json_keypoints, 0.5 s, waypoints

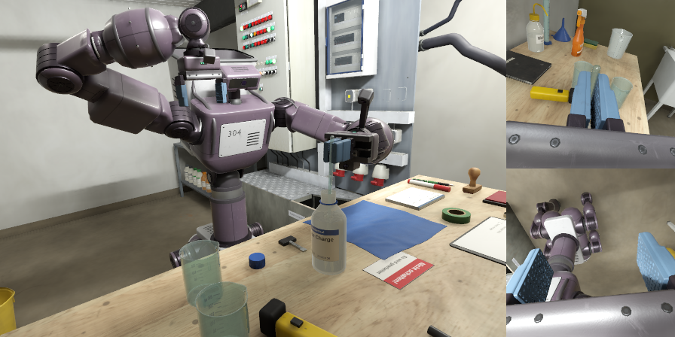R 459 -265 346, 0 0 -100, 0 -100 0, 94. L 800 -167 239, 24 -97 3, -97 -24 2, 6. Camera 1182 -594 361, -81 52 -25, 56 83 -7
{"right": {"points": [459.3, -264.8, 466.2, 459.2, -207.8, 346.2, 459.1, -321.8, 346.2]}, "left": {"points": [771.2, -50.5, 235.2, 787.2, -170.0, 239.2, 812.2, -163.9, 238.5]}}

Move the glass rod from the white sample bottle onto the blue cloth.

{"right": {"points": [459.1, -264.8, 466.3, 459.0, -207.8, 346.3, 459.0, -321.8, 346.3]}, "left": {"points": [773.3, -47.3, 398.4, 792.2, -166.1, 402.3, 811.6, -161.4, 401.8]}}
